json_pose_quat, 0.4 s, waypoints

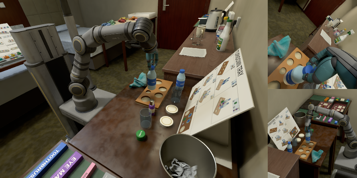R 456 166 195, 0 -1 -100, 7 100 -1, 19, tips 12 17 105, 20 48 106, 4 49 105. Base. Camera 687 -379 481, -44 69 -58, 86 50 -7
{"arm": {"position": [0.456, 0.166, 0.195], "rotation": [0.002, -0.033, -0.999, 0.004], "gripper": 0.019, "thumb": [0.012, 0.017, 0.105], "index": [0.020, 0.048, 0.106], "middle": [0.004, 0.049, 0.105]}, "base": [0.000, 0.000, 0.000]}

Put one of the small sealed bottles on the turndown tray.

{"arm": {"position": [0.492, 0.178, 0.156], "rotation": [-0.001, -0.033, -0.999, 0.003], "gripper": 0.004, "thumb": [0.015, 0.036, 0.100], "index": [0.017, 0.034, 0.101], "middle": [0.004, 0.044, 0.103]}}
